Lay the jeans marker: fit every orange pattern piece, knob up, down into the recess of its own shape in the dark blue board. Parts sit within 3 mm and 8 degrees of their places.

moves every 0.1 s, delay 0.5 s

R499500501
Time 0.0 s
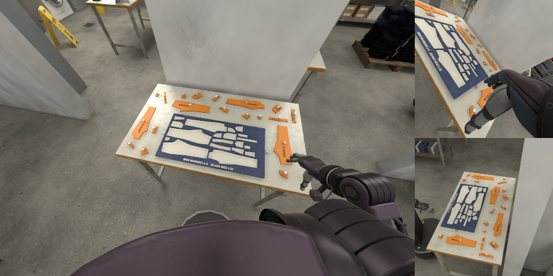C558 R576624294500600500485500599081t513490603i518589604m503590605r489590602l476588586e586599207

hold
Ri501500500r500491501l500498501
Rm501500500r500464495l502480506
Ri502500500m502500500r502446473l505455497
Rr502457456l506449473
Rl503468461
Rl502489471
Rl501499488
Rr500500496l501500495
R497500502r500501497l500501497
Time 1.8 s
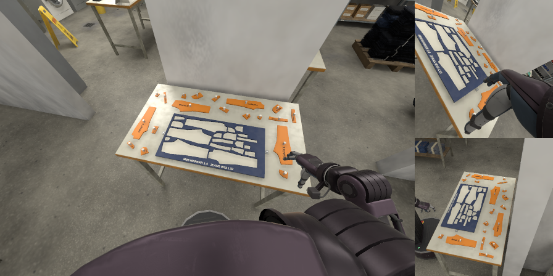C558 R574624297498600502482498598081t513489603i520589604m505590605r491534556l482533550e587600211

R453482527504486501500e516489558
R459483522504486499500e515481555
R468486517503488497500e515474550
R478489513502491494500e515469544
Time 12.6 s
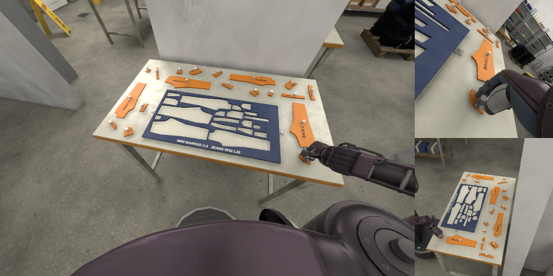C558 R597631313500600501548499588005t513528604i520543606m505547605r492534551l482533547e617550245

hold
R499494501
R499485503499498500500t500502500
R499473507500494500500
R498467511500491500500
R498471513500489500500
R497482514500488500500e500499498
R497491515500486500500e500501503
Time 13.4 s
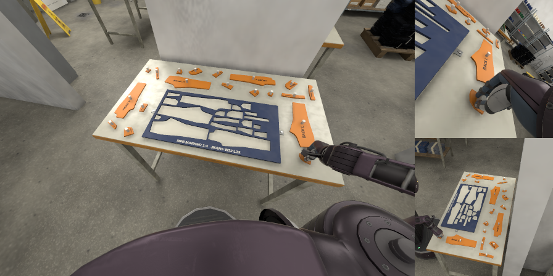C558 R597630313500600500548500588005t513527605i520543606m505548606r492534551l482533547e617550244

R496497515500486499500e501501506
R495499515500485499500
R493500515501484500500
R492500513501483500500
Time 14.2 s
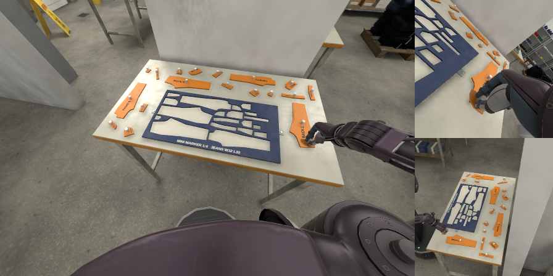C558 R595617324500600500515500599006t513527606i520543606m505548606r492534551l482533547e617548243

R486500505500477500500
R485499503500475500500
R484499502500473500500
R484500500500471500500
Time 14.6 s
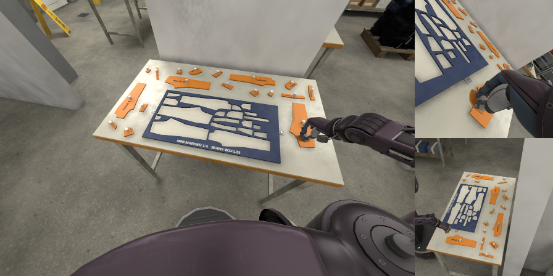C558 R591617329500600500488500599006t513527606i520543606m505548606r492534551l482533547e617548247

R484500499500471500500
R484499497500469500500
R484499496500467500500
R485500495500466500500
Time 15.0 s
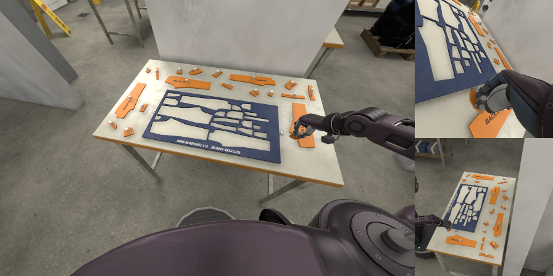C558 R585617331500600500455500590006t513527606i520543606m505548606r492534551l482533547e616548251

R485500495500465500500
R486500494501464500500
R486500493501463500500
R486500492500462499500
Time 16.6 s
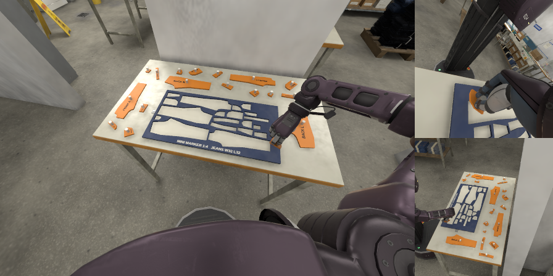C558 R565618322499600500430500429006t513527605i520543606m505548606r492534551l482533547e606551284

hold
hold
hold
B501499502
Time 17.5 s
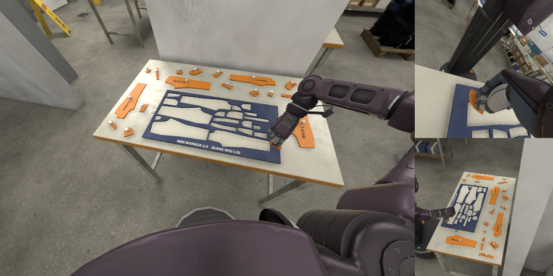C558 R564618321500600500434500425006t513527606i520543606m505548606r492534551l482533547e604549287

B540467569
B540467570
B538469566
B533472559
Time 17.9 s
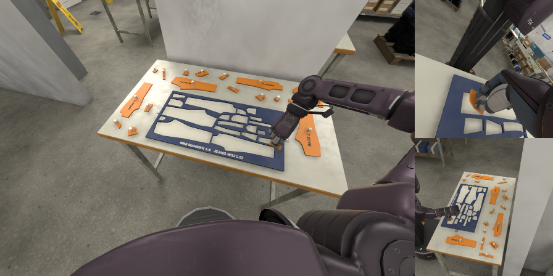C558 R565617322500600501434500425006t513527606i520543606m505548606r492534551l482533547e605549288

B526477547
B518484533
B509492516
hold
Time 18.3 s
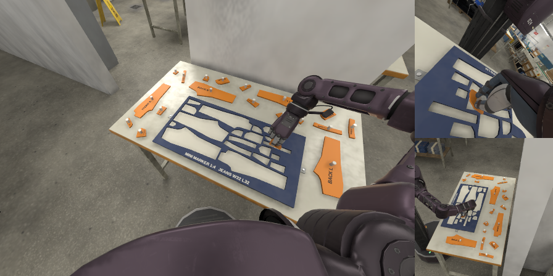C558 R564618321500600500434500425006t513527606i520543606m505548606r492534551l482533547e604549286

hold
hold
hold
hold
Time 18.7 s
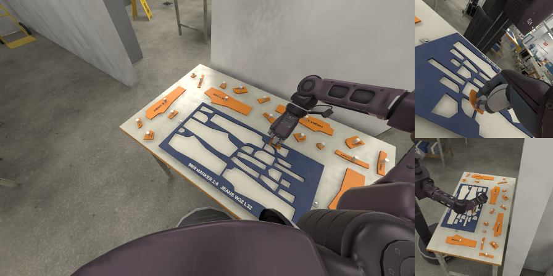C558 R564618321500600500434500425006t513527606i520543606m505548606r492534551l482533547e604549286

hold
hold
R499503498500501500500
R499508497
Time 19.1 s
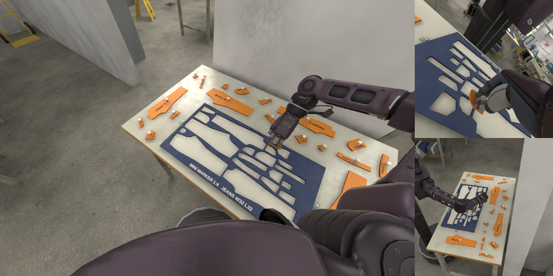C558 R564617322500600501434500425006t513527606i520543606m505548606r492534551l482533547e605549287

R499517497500501499500
R499523498500501499500
R498519499
R499512500
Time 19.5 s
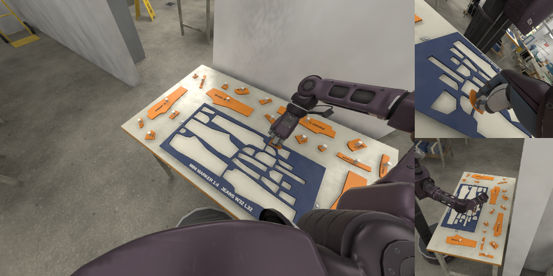C558 R564618321500600500434500425006t513527606i520543606m505548606r492534551l482533547e604549287

hold
hold
hold
hold
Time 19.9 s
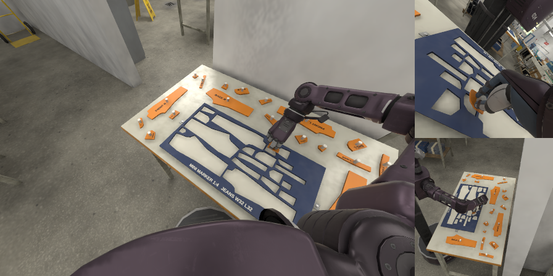C558 R564624321500600500433500426006t513527606i520543606m505548606r492534551l482533547e604551288

R499500499
hold
hold
hold
hold
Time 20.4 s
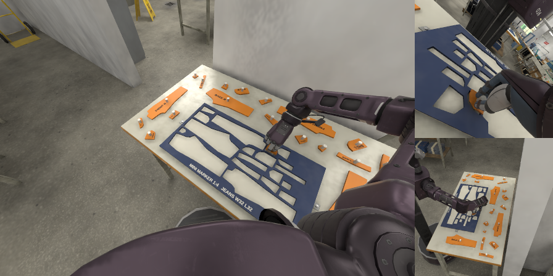C558 R564627321500600500433500426006t513527606i520543606m505548606r492534551l482533547e603552288

R499500500
R499501500
R499504499
R499507499
R499506499
R499503500
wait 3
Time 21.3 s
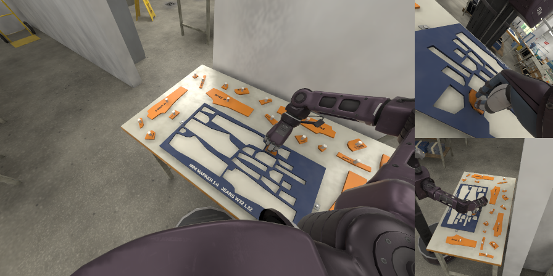C558 R564629320500600500432500426006t513527606i520543606m505548606r492534551l482533547e603553289

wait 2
R499499499t500501500i500499500m500499500
Rt500501500i500499500m500499500
R499498499t500498500i500502500m500502500
R499497500t500496500i500506501m500505500
R500490500t500490499i500514499m500511499r500500501l500500501
R501483501500502500500t500493499i500515499m500509499r500500502
R506476505500509500500t500498499i500511499m500505499
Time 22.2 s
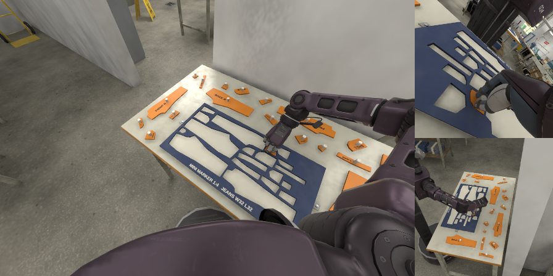C558 R564630321500600500433500426006t513527606i520543606m505548606r492534551l482533547e603553289

R513475510500518500500i500504499r500500502l500500501
R522482516500528500500t500502500r500500502l500500501e510495484
R528493521500536500500l500500501e509498485
R530499524500540500500t500501500l500500501e508500486
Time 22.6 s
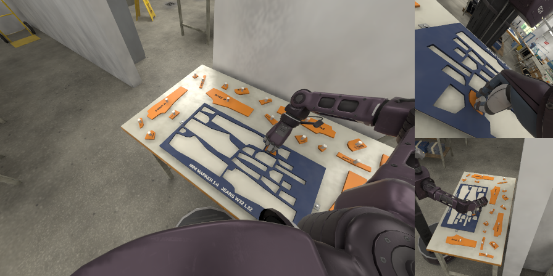C558 R564628321500600500433500426015t512523606i520548607m505553606r492534551l482533547e603553288

R531500524500541500500r500500501
R531499524500540499500l501500501
R531499524500540499500
R531500524501540500500
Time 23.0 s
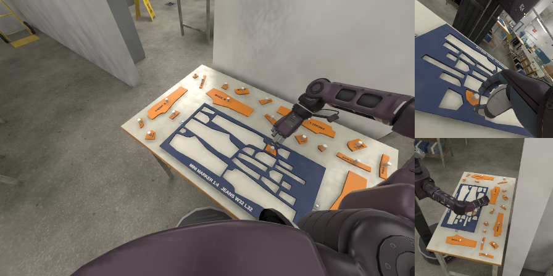C558 R570620325500600500417500445024t512520605i520557605m505558605r492534554l482533548e607551283

R531500524501541500500
R531500524501541499500
R531500525500541499500
R531500525500540499500
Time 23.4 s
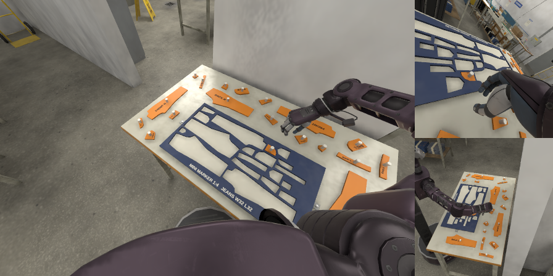C558 R583619335500600499400500499024t512521605i520557605m505558605r492534555l482533550e609551278

R529501524501539499500
R528507523501538499500
R525513520501534499500
R516515514500523499500
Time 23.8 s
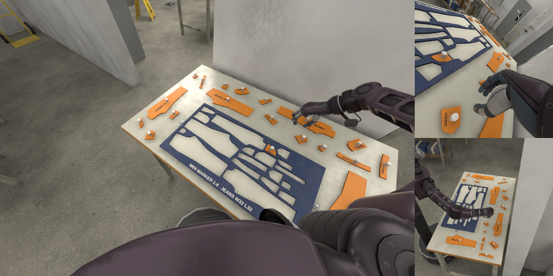C558 R596619346499600500417500555024t512521605i520557605m505558605r492534555l482533550e611552274

R507511508500512499500
R502506503
hold
hold
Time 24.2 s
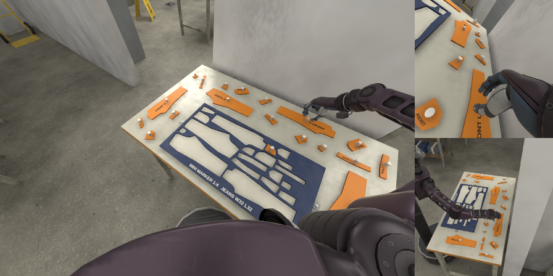C558 R609621356499600500460500592024t512521605i520557605m505558605r492534555l482533550e610552275

hold
hold
R499505499500501500500t500506500i500496500m500496500
R499510499
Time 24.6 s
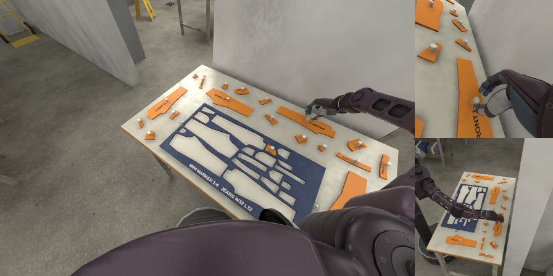C558 R614625360500600500482500598024t512521605i520557605m505558605r492534555l482533550e609553279

R498512500m500496500
R498511500t500505500i500496500m500495500
R499508499t500505500i500496500
R499505499t500505500i500496500m500495500
Rt500506499i500496500m500495500
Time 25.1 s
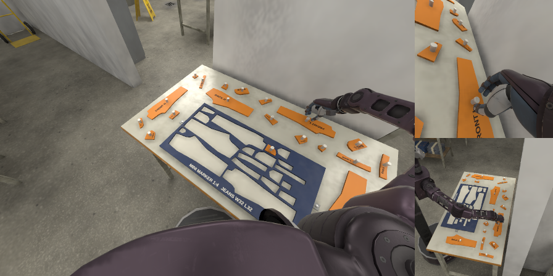C558 R614626360500600500483500598022t512522605i520556605m505557605r492534555l482533550e609553279

Rt500501499i500496500m500497500
Rt500505498i499499499m500499499
Rt501508497i499499499m500498498r500500498l500500498
hold
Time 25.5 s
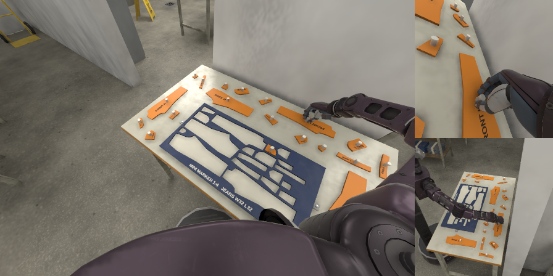C558 R614631360500600500483500599010t512529605i520551605m505551605r492534555l482533550e608556281

Rt501507498r500500497l500500498
Ri499497499l500500498
Rr500500498
hold
Rr500500498l500501498
hold
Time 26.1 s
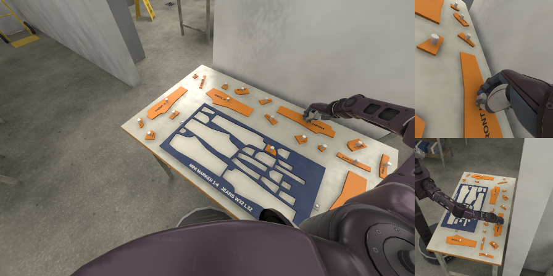C558 R614632360500600500483500599006t513531604i520550605m506549605r492534554l482533548e607556281

R499498499
hold
Rr500501499
hold
hold
Rl501500501
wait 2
Rt500506499
hold
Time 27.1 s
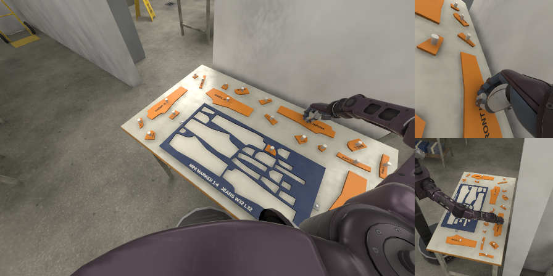C558 R614632360500600500483500599006t513531604i520550605m506549605r492535549l482534545e607556281

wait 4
R498491499
R495482498
R484472496
R471465494
R455466491
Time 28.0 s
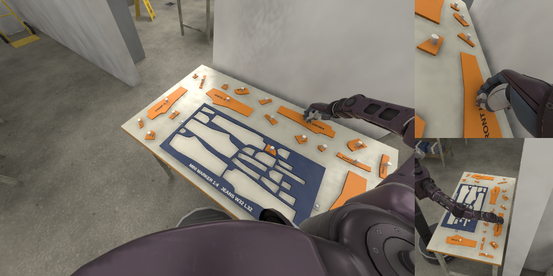C558 R614632360500600500483500599006t512531605i520550605m506549605r492535549l483534546e607556281

R443473488
R436485487
R435494488
R435499488
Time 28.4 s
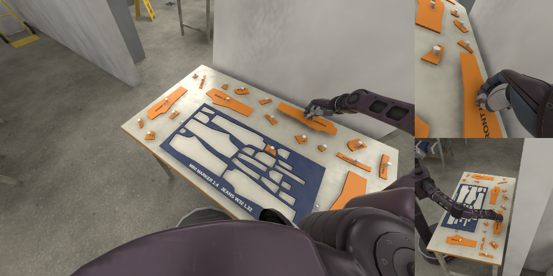C558 R610624359500600500483500599006t512531605i520550605m506549605r492535549l483534546e609553277

R434499488
R434500487
R436501488e484495530
R437506488e479496537
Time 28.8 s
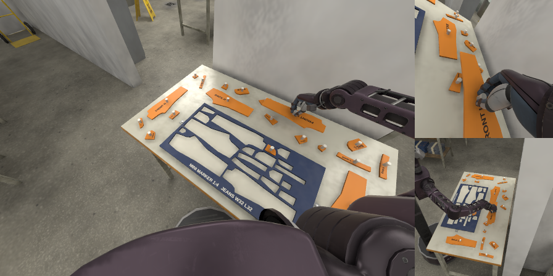C558 R587615355500600500483500599006t512531605i520550605m506549605r492535549l483534546e612550271

R439512488
R449521489
R462525492
R479520496
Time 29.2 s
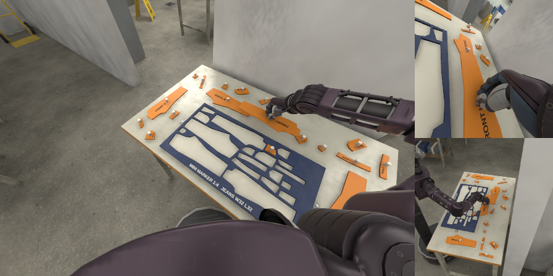C558 R560615349500600500483500599006t512531605i520550605m506549605r492535549l483534546e609549278

R492512498
R499505499
hold
R499499499
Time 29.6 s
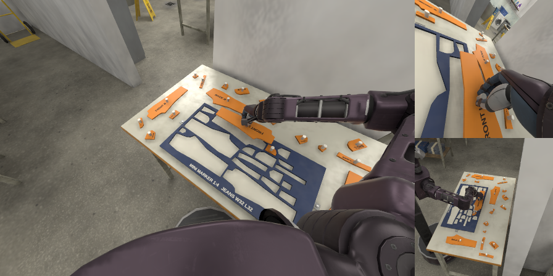C558 R538621345500600500483500599006t512531605i520550605m506549605r492535549l483534546e600550293

hold
hold
hold
hold
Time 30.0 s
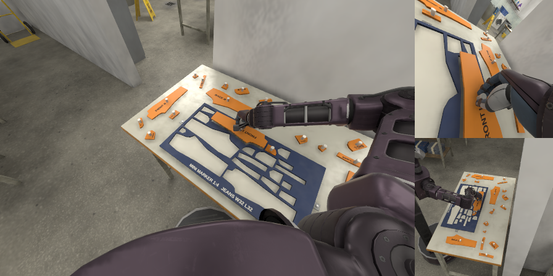C558 R534626344500600500483500599006t512531605i520550605m506549605r492535549l483534546e595553298

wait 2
R500500499500501500500
R500501500499501500500
R500503500498501500500
R499504500
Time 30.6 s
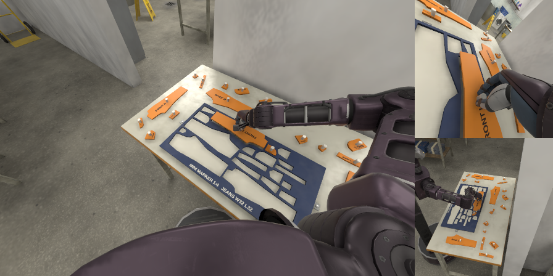C558 R534626344500600500483500599006t512531605i520550605m506549605r492535549l483534546e595553298

R499506499500501499500
R499507499
R499506499500500500500
hold
R500500499
